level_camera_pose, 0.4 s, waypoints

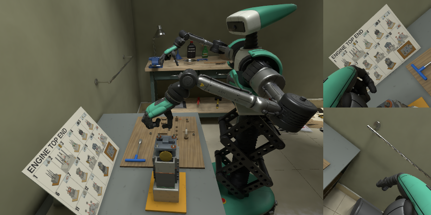R 42 325 1347, -1 100 -1, -100 -1 4, 96, tips 15 -13 123, 23 104 125, 6 106 125, -10 40 66, -22 39 59. L -28 371 571, 0 100 0, 100 0 -10, 15, tips 17 -25 106, 17 -68 108, 7 -44 74, -10 -40 66, -21 -39 59. Base. Camera 646, -2 44 90, 100 4 0
R510581587499600499400499504096t500500500i500500500m500500500r500500500l500500500 L493593393500600500600500490015t500500500i500500500m500500500r500500500l500500500 B500500500

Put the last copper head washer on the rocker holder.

Ri500501500l501500499 L484582422498598480588492453015m500500499
